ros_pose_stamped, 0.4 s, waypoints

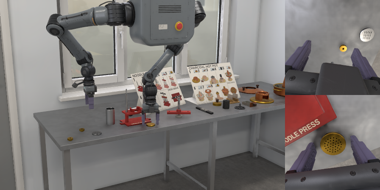R 205 -53 777, 0 0 -100, -31 -95 0, 78. L 354 287 904, 0 0 -100, -99 15 0, 94. Base. Camera -1715 1017 1529, 86 -45 -25, -47 -88 0
right_pose: {position: {x: 0.2046, y: -0.0535, z: 0.7771}, orientation: {x: -0.988, y: 0.155, z: 0.000, w: 0.000}}
right_gripper: {position: 0.0780}
left_pose: {position: {x: 0.3541, y: 0.2873, z: 0.9043}, orientation: {x: -0.651, y: 0.759, z: -0.002, w: 0.001}}
left_gripper: {position: 0.0940}
base: {forward: 0.0000, left: 0.0000, turn_left: 0.000}

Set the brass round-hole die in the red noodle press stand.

right_pose: {position: {x: 0.2046, y: -0.0543, z: 0.7763}, orientation: {x: -0.988, y: 0.156, z: 0.000, w: 0.001}}
right_gripper: {position: 0.0440}
left_pose: {position: {x: 0.3540, y: 0.2870, z: 0.9041}, orientation: {x: -0.651, y: 0.759, z: -0.002, w: 0.001}}
base: {forward: -0.0004, left: 0.0002, turn_left: 0.000}
